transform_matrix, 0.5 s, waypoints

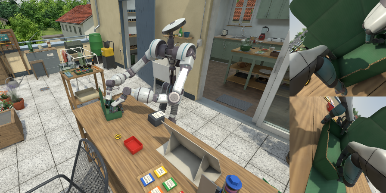R 695 -323 32, 22 -15 -96, 70 71 4, 0, tips 14 42 133, 29 60 135, 9 56 78. L 730 -112 56, 10 2 -100, -96 27 -9, 79, tips 21 8 153, 23 -128 154, 9 -55 89. Base. Camera 1407 971 934, -62 -62 -49, -70 72 -2
right matrix: -0.682 0.699 0.215 0.695 0.683 0.714 -0.152 -0.323 -0.260 0.043 -0.965 0.032; gripper: 0.000; thumb: 0.014 0.042 0.133; index: 0.029 0.060 0.135; middle: 0.009 0.056 0.078
left matrix: -0.271 -0.958 0.096 0.730 -0.962 0.274 0.020 -0.112 -0.045 -0.087 -0.995 0.056; gripper: 0.079; thumb: 0.021 0.008 0.153; index: 0.023 -0.128 0.154; middle: 0.009 -0.055 0.089
base: 0.000 0.000 0.000

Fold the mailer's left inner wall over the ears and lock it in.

right matrix: -0.681 0.701 0.210 0.692 0.686 0.712 -0.150 -0.322 -0.255 0.042 -0.966 0.068; gripper: 0.009; thumb: 0.020 0.034 0.133; index: 0.026 0.075 0.135; middle: 0.009 0.055 0.086
left matrix: -0.153 -0.985 -0.079 0.701 -0.967 0.166 -0.191 -0.154 0.202 0.048 -0.978 0.050; gripper: 0.082; thumb: 0.022 0.012 0.152; index: 0.021 -0.128 0.153; middle: 0.009 -0.055 0.093
